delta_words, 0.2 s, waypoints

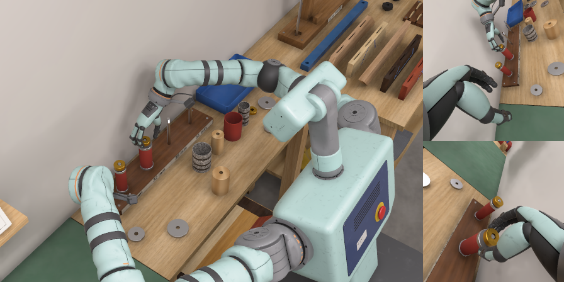R -143 1218 1165, 0 100 0, -76 0 -65, 38, tips 13 17 104, 18 66 106, 4 69 106. L -207 1098 849, 0 100 0, 9 0 -100, 49, tips 12 -9 105, 18 -70 106, 3 -70 105. Base. Camera 1350, 2 72 69, 100 -3 0

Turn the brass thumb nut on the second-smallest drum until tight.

R left 21 down 2 away 21 tipaway 0 close 4t499500500i499496499m499493498 L left 1 down 1 away 1 tipaway 0 open 1t500500500i500500500m500500500 B500500500
